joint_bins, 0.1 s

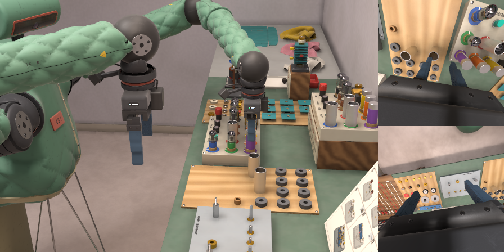R joints 15 118 5 116 124 -96 25, 507 -540 347, 0 0 -100, 0 100 0, 110. L joints 111 22 -104 99 -72 81 -110, 743 -50 133, 0 1 -100, 5 100 1, 44. Torso joints 489. Base. Camera 675 -1409 793, -8 90 -42, 100 7 -3

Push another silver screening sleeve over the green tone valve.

128 128 128 128 128 128 128 255 126 126 127 127 127 126 129 102 128 128 128 128
